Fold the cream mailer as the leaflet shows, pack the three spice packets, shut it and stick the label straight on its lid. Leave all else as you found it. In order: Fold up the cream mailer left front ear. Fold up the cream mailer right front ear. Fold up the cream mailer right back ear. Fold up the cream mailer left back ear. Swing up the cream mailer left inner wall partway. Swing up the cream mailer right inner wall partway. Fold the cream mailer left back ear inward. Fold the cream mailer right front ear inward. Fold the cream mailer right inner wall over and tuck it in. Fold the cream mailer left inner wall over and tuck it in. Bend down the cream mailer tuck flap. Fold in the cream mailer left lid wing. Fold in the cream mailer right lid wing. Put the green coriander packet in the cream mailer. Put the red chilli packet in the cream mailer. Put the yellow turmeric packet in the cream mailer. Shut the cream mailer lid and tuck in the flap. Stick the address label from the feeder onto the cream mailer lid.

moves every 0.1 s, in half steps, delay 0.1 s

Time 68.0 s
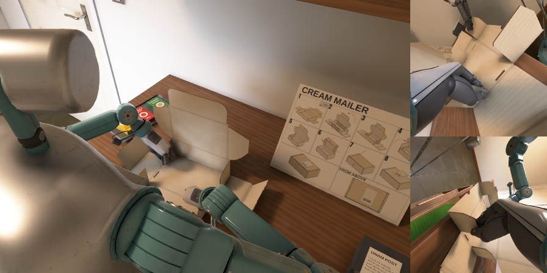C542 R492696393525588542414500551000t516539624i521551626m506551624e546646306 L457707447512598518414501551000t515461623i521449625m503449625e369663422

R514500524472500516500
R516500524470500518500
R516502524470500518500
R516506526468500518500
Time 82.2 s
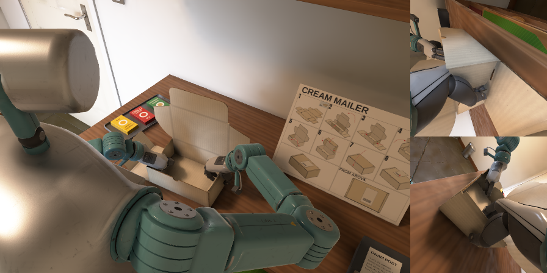C542 R505702418512597522414499551029t516527623i521572625m504572625e544643332 L457707446522570568409489540000t514463624i521451624m506450624e357670407

R506508496504500496500
Rt500502500i500496500
Rt500502500m500497500
Rt500503499i500495499m500497499
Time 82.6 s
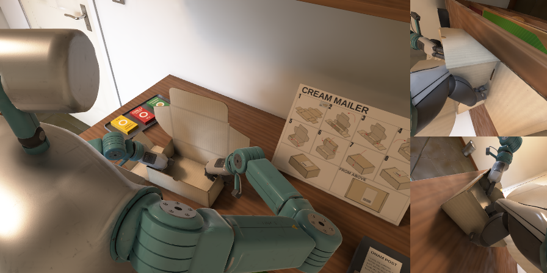C542 R505702418514596524414499551028t516529623i521572625m504572625e544644331 L457707446522570568409489540000t514463624i521451624m506450624e357670407

Rt500503499i500494499
R506506500t500506499i500492499m500495499
Rt500506499i500491499m500495499
R506506500500500498500t500506499m500494499 L494518504500500504500
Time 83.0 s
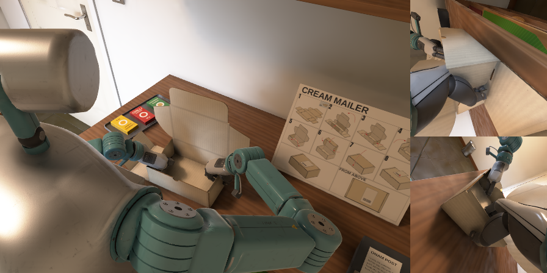C542 R505703418514596524414499551022t516533622i521570625m504570625e544644331 L457707446522570568409489540000t514463624i521451624m506450624e357670407

R508508500504500496500t501507498i500490498m500494498 L494516506488502506500
R508510500508500492500t501508498i500489498m500494499 L494512508476506508500
R508510500514500490500t501508498i500489498m500494499 L494508510470508510500
R508512498518500488500t501509497i499489497m500494498 L496506510468508512500
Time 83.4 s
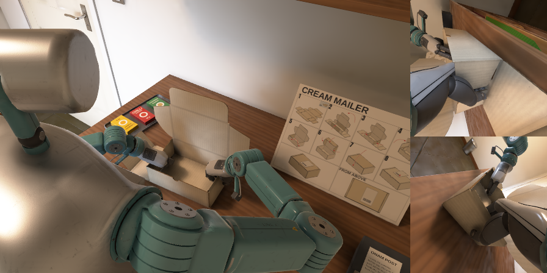C542 R506703418518594530414500551016t516536622i521566625m504567625e545644328 L457707446522580556411492545000t514462624i521451625m506450624e358667414

R506512496520500486500t501510497i499489497m500494498 L496504510470506510500
R506510496520502486500t501510497i499489497m500494498 L498500508470506508500
R504508496520502488500t502511496i500489497m500494498 L500498508468506508500
R504508496520500488500t502512496i500488497m500494498 L502496508470504506500
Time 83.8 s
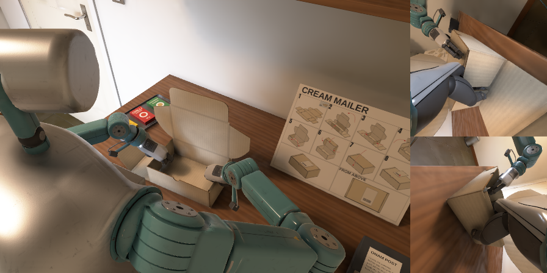C542 R506704418526586543414500551011t515538621i521564624m504564624e544647323 L456707447519591537414497551000t514462624i521451625m506450623e361662421

R502510496520500488500t503513495m500494498 L502498504482502504500
R502510496520500488500t503514495i499488496m500494498 L500498502
R502514496512500492500t504516494i499487496m501494498
R502518498506500496500t504517494m501494498
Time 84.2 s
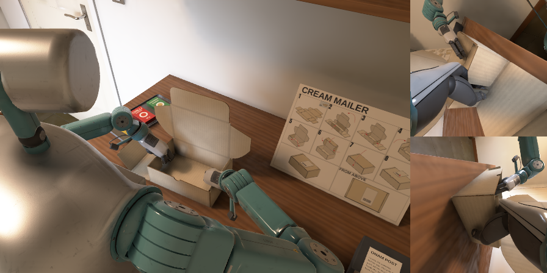C542 R506704418532578554414499551008t514539621i521562624m504562624e543650318 L456706447518594530414500552000t514462624i521450625m506450624e363661422

R502522500t504518493i500487496m500493498
R502524500500500498500t505519492i500487496 Li498521488m499510496
R502524500t504520492i499486495m500493498
R502524500500500498500t504521491i499487495
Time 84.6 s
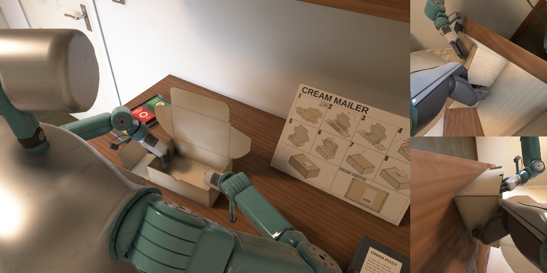C542 R506705418532577555414499551004t514539621i521557623m504559623e542651317 L456706447518594530414500552000t514462624i521450625m507450624e363661422

Rt505522491i499487495m501494498
Rt505523490i500486494m501494497
Rt505524489m500493497
Rt506525489i499485494
L502502500
Rt506526487i499484493
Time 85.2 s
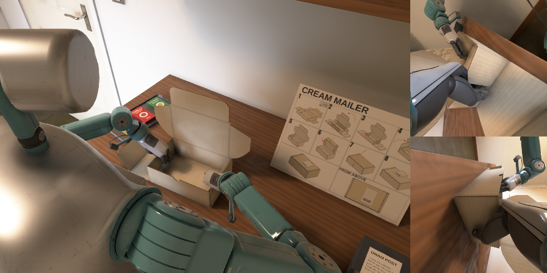C542 R506705418533577555414499552003t513539622i520557623m504558624e542651317 L456706447518594530414500551000t514462624i521451625m508450624e363661422

L502502500
hold
L502500500
hold
hold
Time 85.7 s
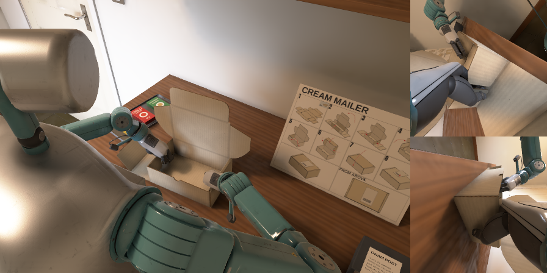C542 R506705418533577555414499552003t513539621i522557623m504558624e542651317 L456706447518594530414500551000t514462624i521451625m507450624e363661422

hold
R504530498t505520491i498488495m501495497
R504534498t504515495i498492497m501497499
R504536498t503511496i499494498m500498499
R504538500t503509498i500496499m500499500
Rt504507498i500497499
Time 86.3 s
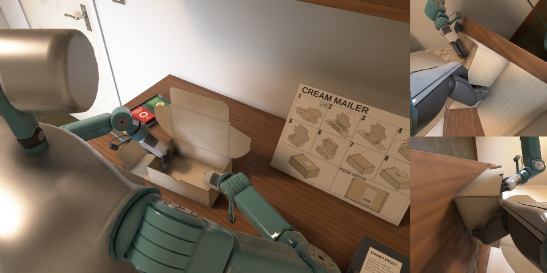C542 R506705418532577555414499552005t513538622i521557623m504558624e542652318 L456706447518594530414500551000t514462624i521451625m507450624e363661422

Rt504507498i500498499
Rt504506498i500499500m500501500
hold
Rt503505499i500499500
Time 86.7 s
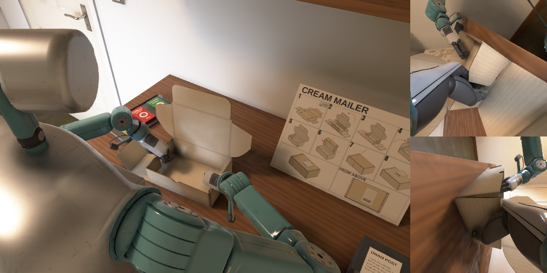C542 R506706418532578554414499552006t512536623i521557624m504559624e542651318 L456706447518594530414500551000t514462624i521451625m507450624e363661422

Ri500500499 Lt506467483
Rt503506499i500499500m500499500
hold
R508534498
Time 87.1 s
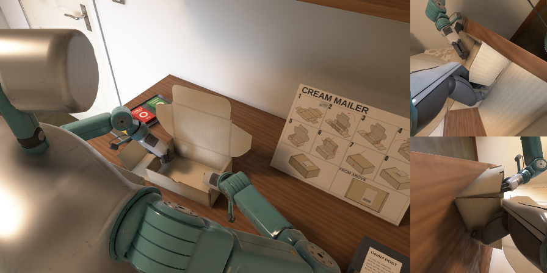C542 R506706418532578553414500552007t513536623i521557624m504559624e542651318 L456706447518594530414500551000t514462624i521451625m507450624e363661422

R508538498
hold
R508538498
hold
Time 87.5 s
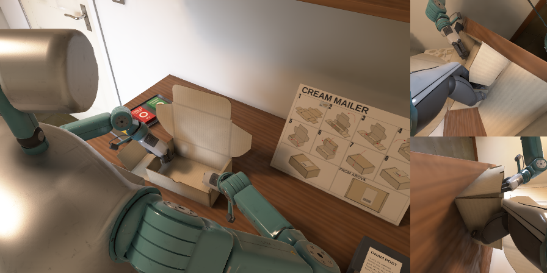C542 R506706418531579553414499552007t512536623i521557624m504558624e542651319 L456706447518594530414500551000t514462624i521451625m507450624e363661422

hold
hold
hold
R510532498t504510497i500497499m500499500 Lt505475489i498516492m498508496
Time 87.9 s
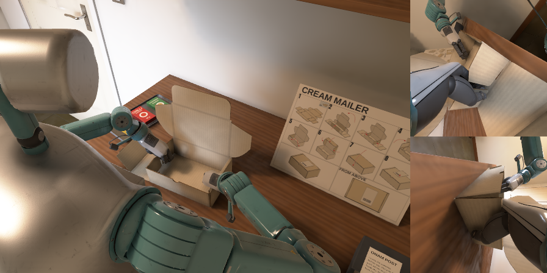C542 R506706418531579553414499552007t512536623i521557624m504558624e542651319 L456706447518594530414500551000t514462624i521451625m507450624e363661422

R510526498t505519493i500491496m500495498 L502500500t502491497i499506498m499503499
Rt506528488i499485494m500492497 L502498500t500501500i500499500m500499500
Ri499485493 L502498502m501499500
Rt506528487 Lt500501500i500498500m501498500
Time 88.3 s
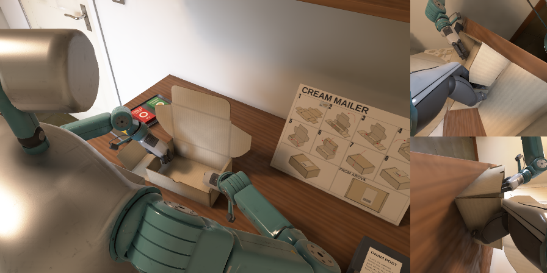C542 R506706418532579553414500552004t513537623i521556624m504557624e542651318 L456706446518594529414500552000t515464624i521449625m507449624e363661423

Ri499485493m501492497 Lt500501500i500498500m501498500
L502500502t500505500i500491500m500493500
Lt500511500i500487500m499489500
Lt501513500i500483501m498484501
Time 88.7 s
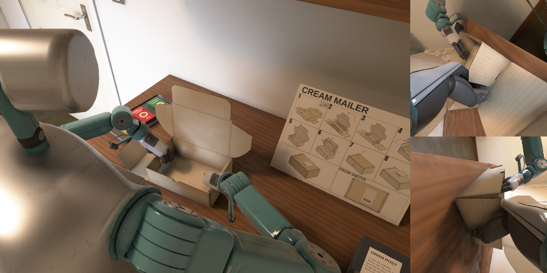C542 R506706418532579553414500552004t513538623i519556624m505557624e542651318 L456705446517594529414500552009t514467624i521444625m508444625e363661423

Lt501508500m499489500
Li500493500m497492500
L500498500
L496464492
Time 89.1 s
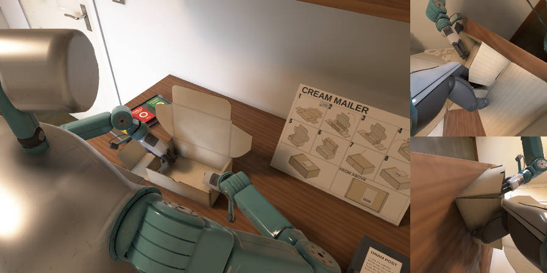C542 R506706418532579553414500551004t513538623i519556624m505557624e542651318 L456705447518594529414500551032t515477624i521430626m506431625e363661423

L490426482t500502500i500498500m499498500
L486406480t500503500i500497500m500497500
L484410486498500500500
L464430508488496504500t500507500i500493500m500493500
